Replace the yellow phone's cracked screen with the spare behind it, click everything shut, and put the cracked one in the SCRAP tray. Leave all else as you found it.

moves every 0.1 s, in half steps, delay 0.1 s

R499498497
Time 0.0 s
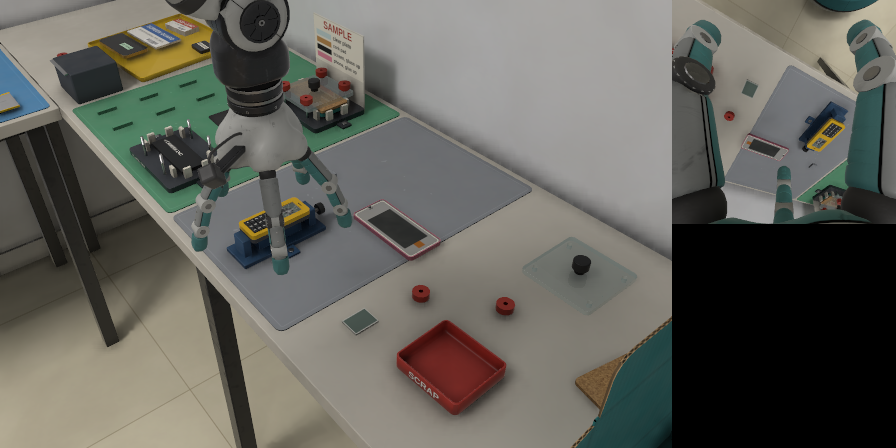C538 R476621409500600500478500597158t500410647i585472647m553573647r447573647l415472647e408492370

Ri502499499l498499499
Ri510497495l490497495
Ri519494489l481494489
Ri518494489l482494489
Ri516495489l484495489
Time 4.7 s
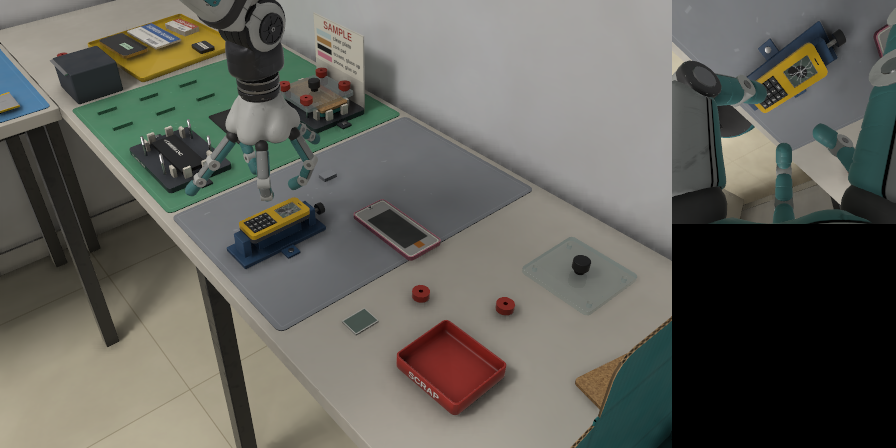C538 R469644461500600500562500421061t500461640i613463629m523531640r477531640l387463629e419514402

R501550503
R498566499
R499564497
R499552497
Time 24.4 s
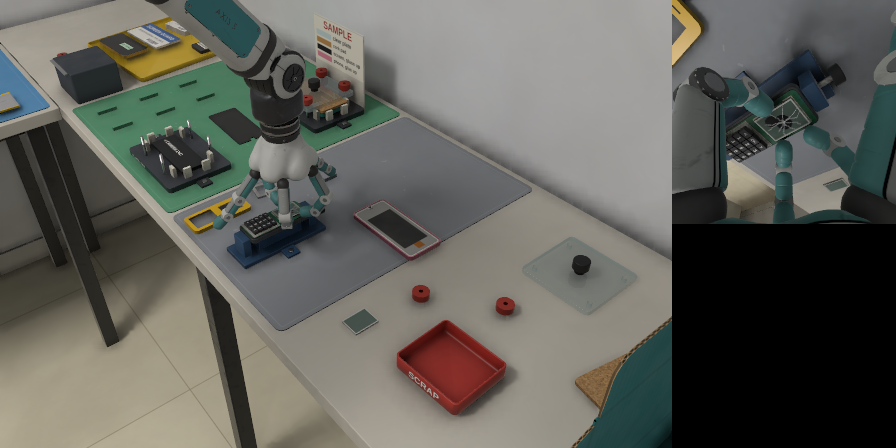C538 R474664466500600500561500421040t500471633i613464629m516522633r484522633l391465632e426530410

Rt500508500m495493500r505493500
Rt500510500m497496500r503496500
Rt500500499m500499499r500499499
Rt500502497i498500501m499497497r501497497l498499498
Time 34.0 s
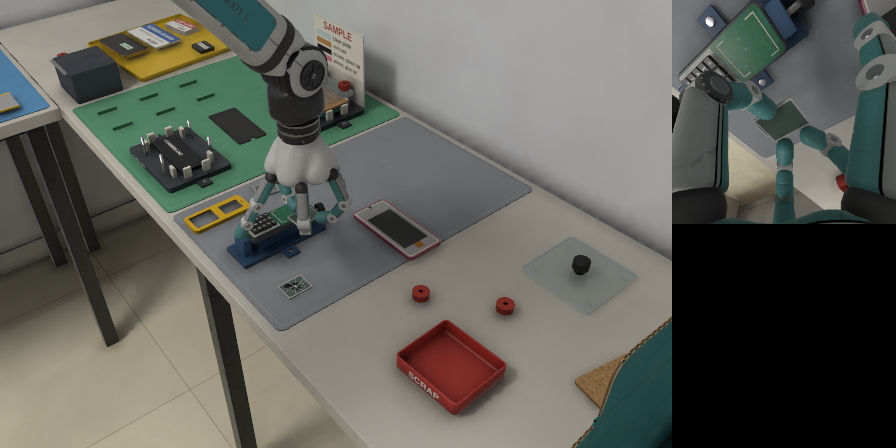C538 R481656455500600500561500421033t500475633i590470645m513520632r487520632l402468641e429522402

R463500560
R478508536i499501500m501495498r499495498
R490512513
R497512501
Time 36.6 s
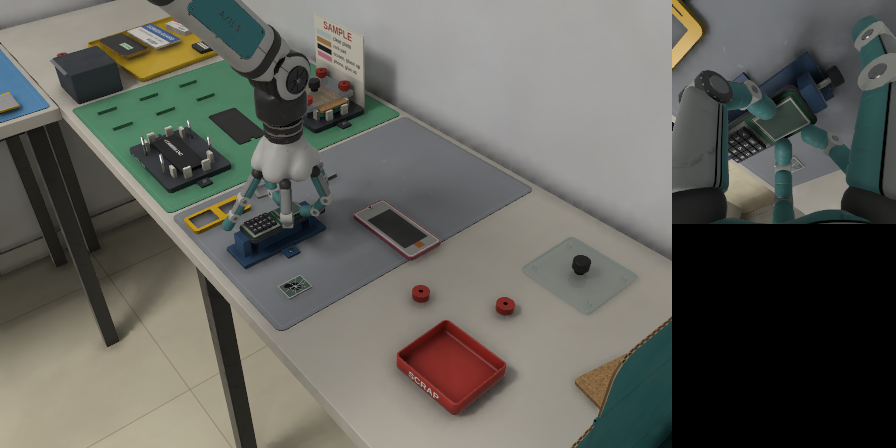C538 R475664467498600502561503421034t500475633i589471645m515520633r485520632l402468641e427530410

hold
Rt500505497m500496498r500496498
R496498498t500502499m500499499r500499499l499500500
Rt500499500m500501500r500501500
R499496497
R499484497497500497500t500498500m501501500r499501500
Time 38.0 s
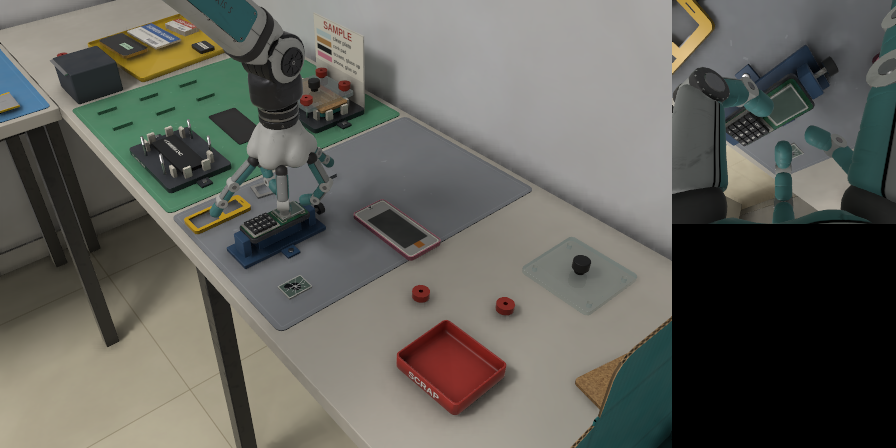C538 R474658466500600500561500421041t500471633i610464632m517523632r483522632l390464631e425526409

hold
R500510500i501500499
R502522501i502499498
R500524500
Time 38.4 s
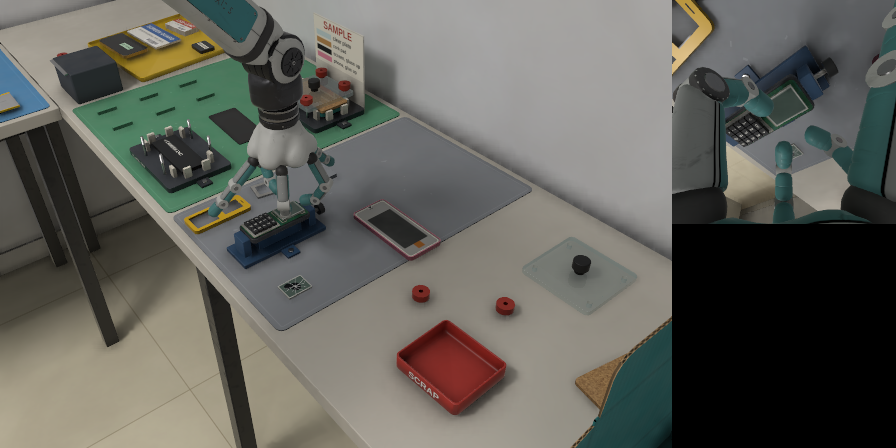C538 R474659466500600500561500421041t500471633i611464631m517523632r483523632l387464629e425527409

R499520497
R499512497i501500499
R499504497
R498500499
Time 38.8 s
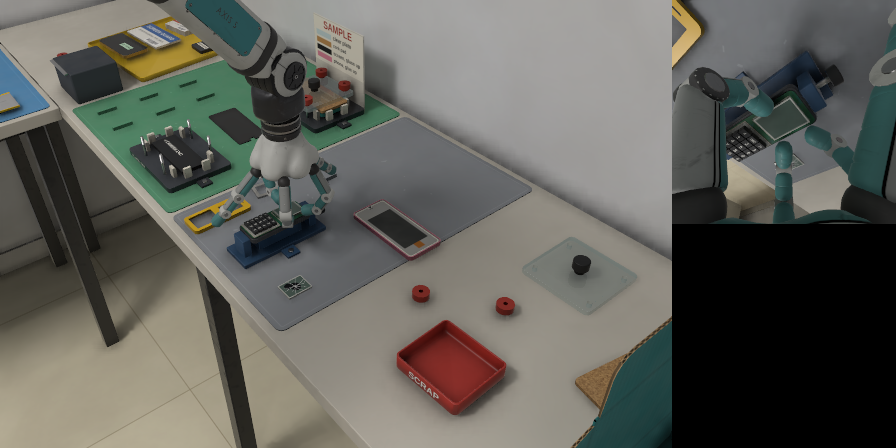C538 R475664467500600500561500421041t500471633i613463629m517523632r483523632l387464629e426530411

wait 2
R499498497
Rt500502500m499499500r501499500
Rt500506500m497496500r503496500
R499500497t500509500m495493500r505493500
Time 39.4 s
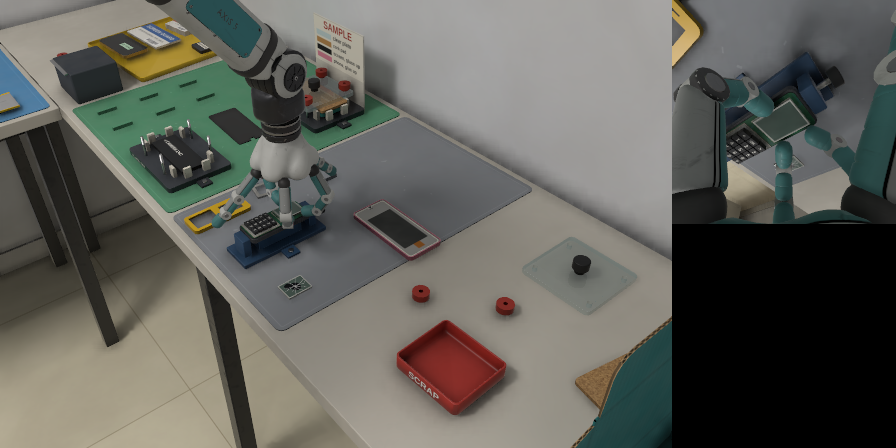C538 R475664467500600500561500421040t500472633i613464629m517523632r483523632l387464629e426530411

Rm494492500r506492500
Rt500500499m500499499r500499499
Rt500503496i497501503m499497496r500497496l502500501
R497502497i495501504l503501503
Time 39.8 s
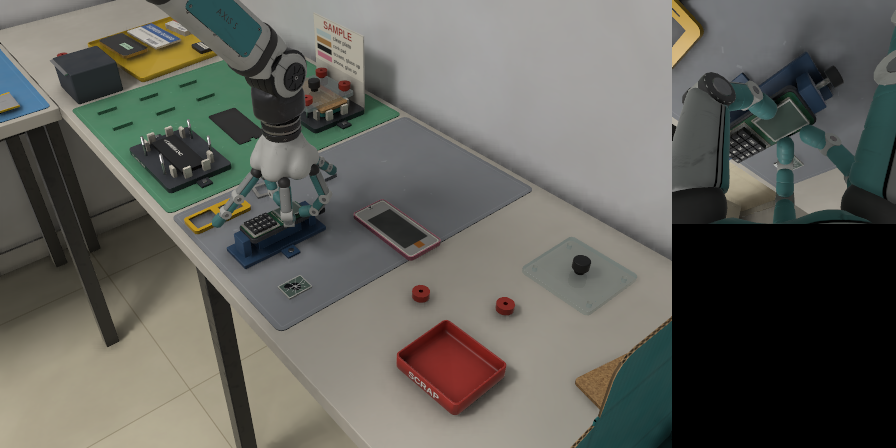C538 R475664467500600500561500421033t500476634i613464629m513520634r487520634l387464629e426530411

Rt500505498i494502505m499495498r501495498l504501504
Rt500506498i494502505m499495498l506502505
R499496497i494502505m499494498r501494498l506502505
R499496497t500507497i494502505l506502505
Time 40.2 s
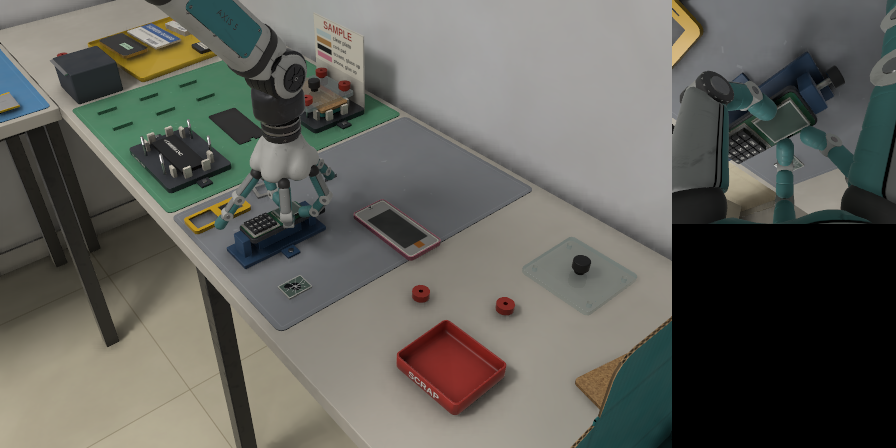C538 R475664467500600500561500421033t500476633i607466634m513521633r486521633l393465634e427530411

R499490497t500507496i494502504m499493496r501493496l506502505
R498482499t500508495i494502504r502493496l506502504
R498474499i494502504l503501502
R499470497i493502504m499493497l501500501
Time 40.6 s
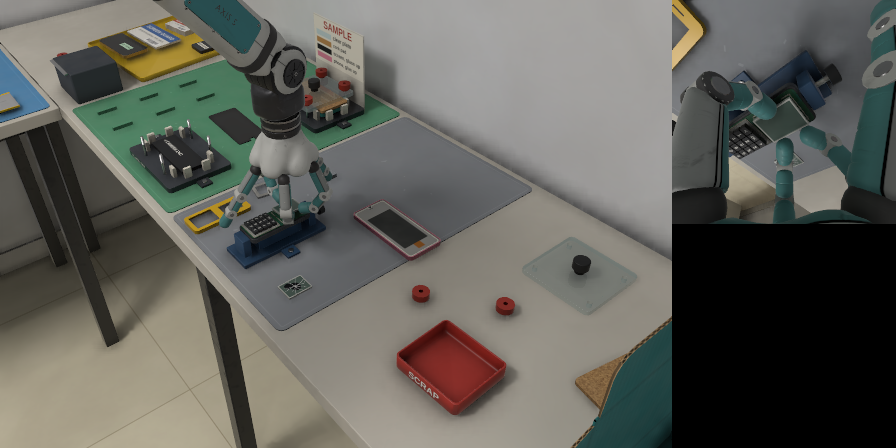C538 R475662467500600500561500421033t500475633i599468640m513520632r486520632l400468640e426529410

R499478497l504501502
hold
Ri496501502r501493497l503501502
Ri496501502l504501502
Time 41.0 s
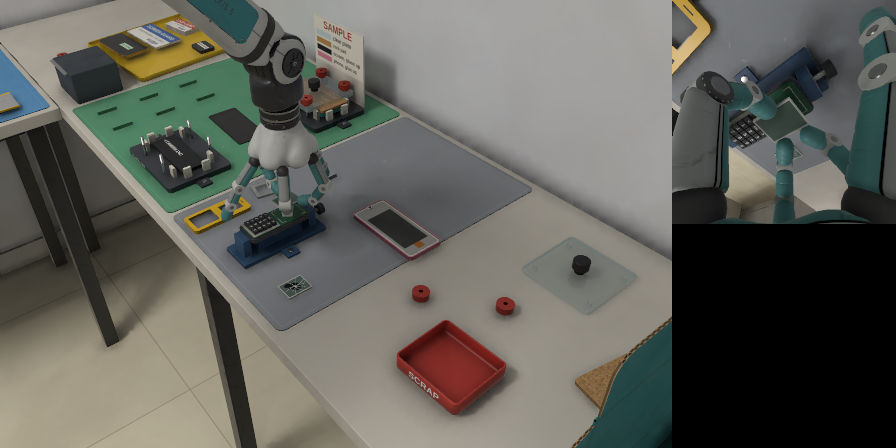C538 R475659467500600500561500421033t500475633i594470643m513520633r486520633l404469642e425527409

hold
hold
R498498495505500502500i498501501m500492496r500492496l503501501
R498500495509502504500
R500500496507502503500l503501501
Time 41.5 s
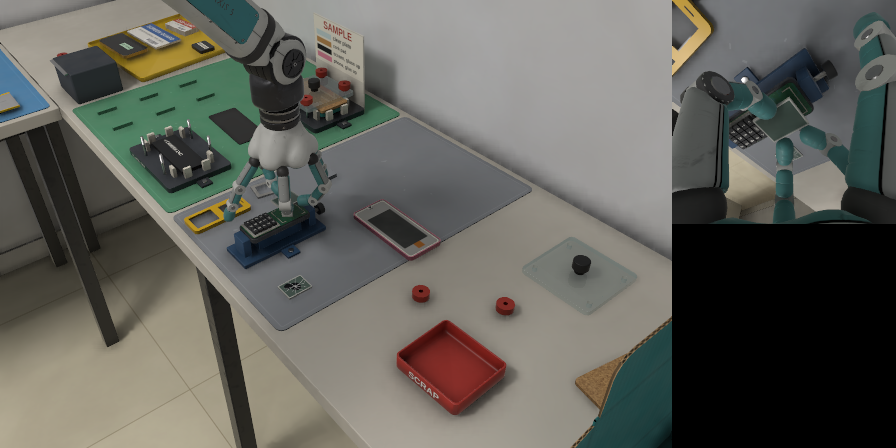C538 R474659467499600501561501421033t500475633i590471645m513520633r486520633l408470644e425527409

R500498496505500502500
R499498497t500509494m501493497
hold
hold
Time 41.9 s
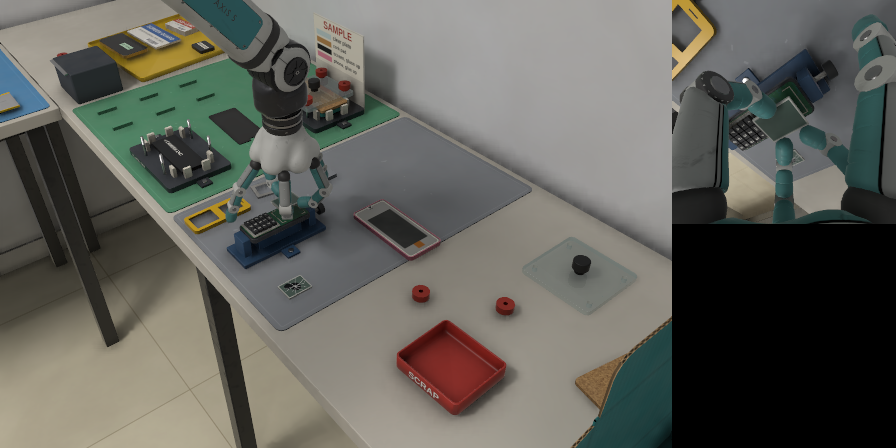C538 R475659466497600506561506421032t500475634i589471645m514519632r486519632l410471645e426526408

R499498497
hold
Rm502493498r499493497
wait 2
R499504497491500500500
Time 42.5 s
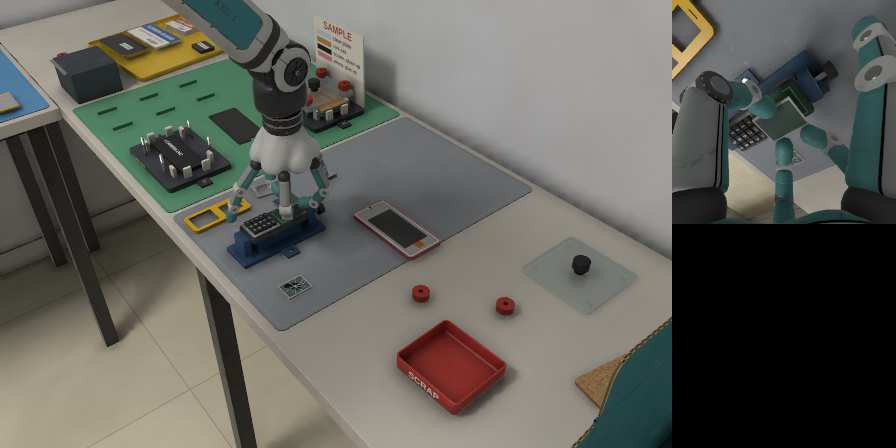C538 R475659466497600505561506421033t500475634i589471645m514519633r486519632l410471645e426526408

R500512496483500499500
R497516497486500498500
R497514497494500499500
R497508497
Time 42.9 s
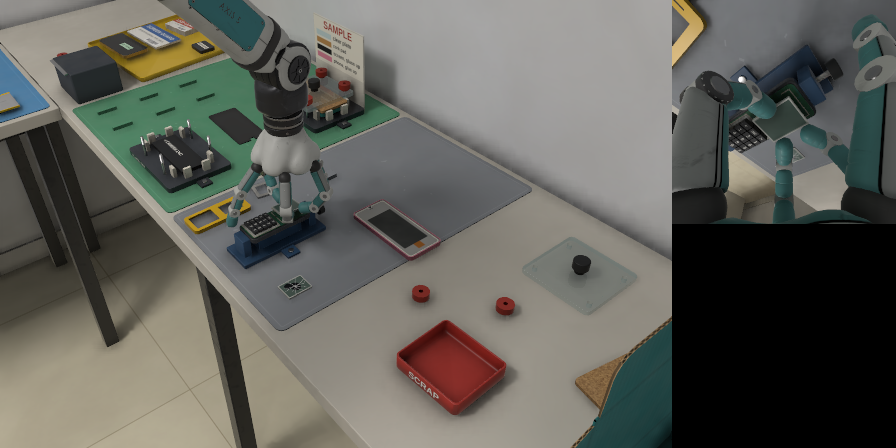C538 R475662466498600497561499421033t500475634i589471645m514519633r486519632l410471645e427530410

R499504497t500510493r498493497
R502500501
R503500503
hold
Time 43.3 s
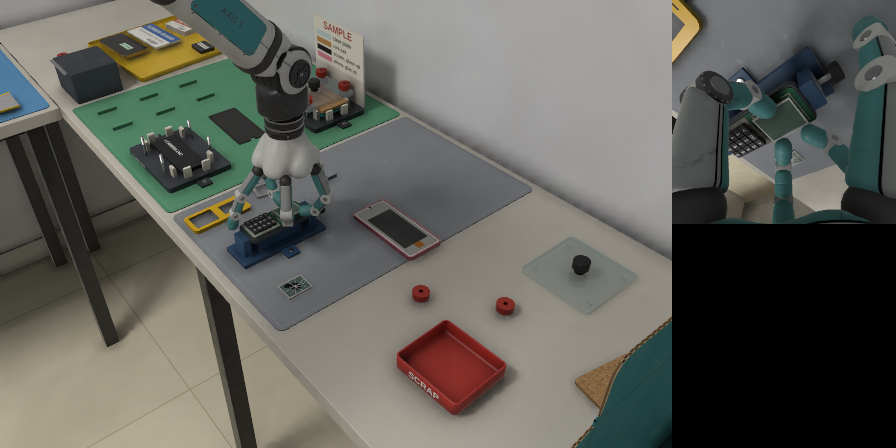C538 R475663466498600496561499421034t500475634i589471645m515519633r485519633l410471645e427531411

R499498502503500499500
R498500499506500496500
R497500497507500494500
R497500497506500496500
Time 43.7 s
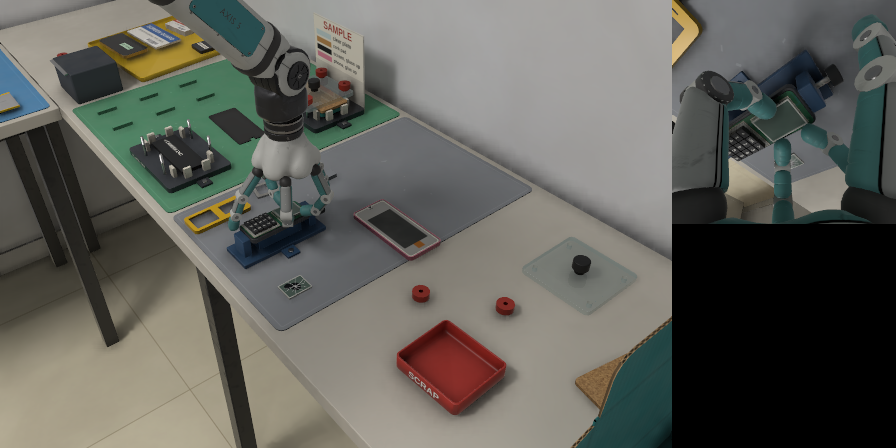C538 R475664467499600499561500421034t500475633i589471645m515519633r484520633l410471645e427531411

hold
R499498497
hold
Rt500507496m500495498r501495498
Rt500503498m500498499r500498499
R499496497t500499500m500501500r500501500
Rm501501500r499501500
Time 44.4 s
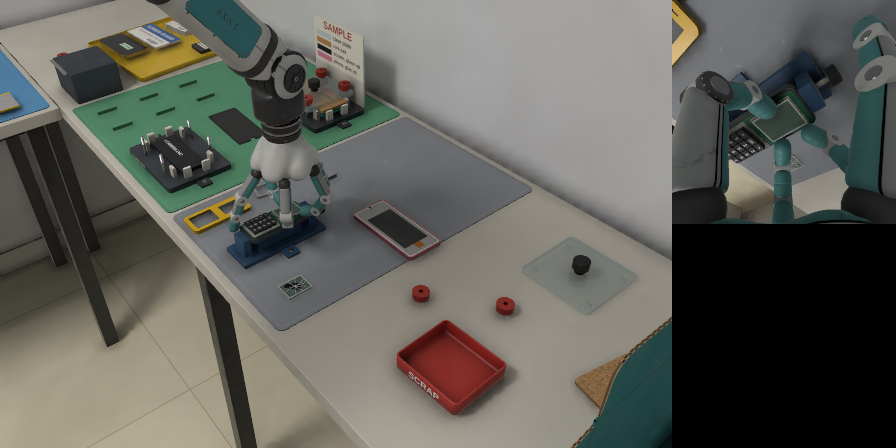C538 R475664467500600501561500421034t500475633i589471645m515520633r484520633l410471645e427530410

R499494497t500498500
R497484497t500498500m501502500r499502500
R497474497497500501500t500497500m502503500r498503500
R496472498i510497495r499502500l490497495
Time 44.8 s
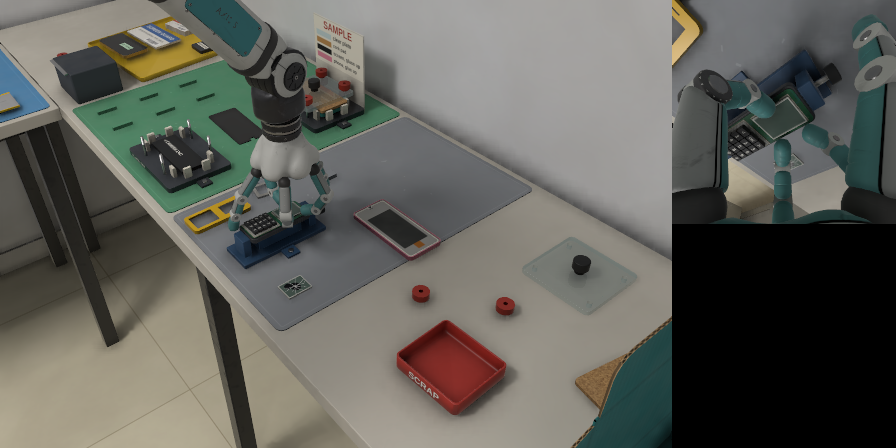C538 R475663466500600501561500421037t500473633i589471645m516521633r483521633l410471645e426529410

R496478498500500500500i515495491r500501500l484495491
R497486497t500500499i518494488m500501499l484495490
R499490497i514495489l488496491
Ri510497492l492497493
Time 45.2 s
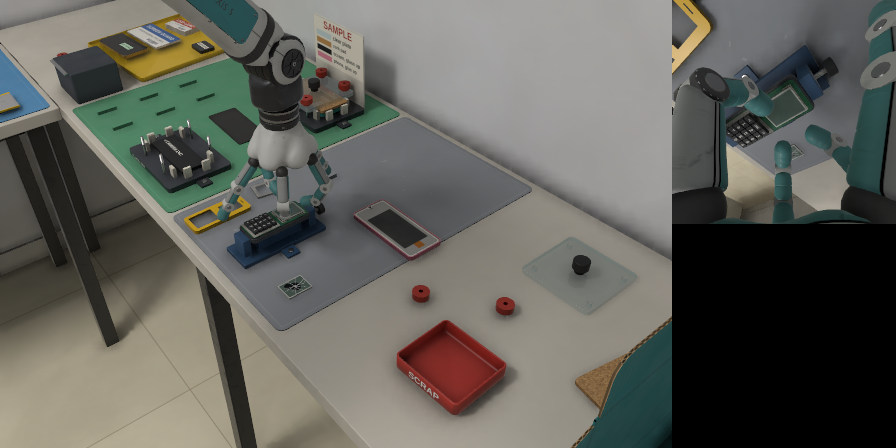C538 R474658466500600500561500421042t500471633i602467638m517523633r482523633l397467638e425526409

Ri506498495l494498494
Ri504499497l496499496
hold
hold
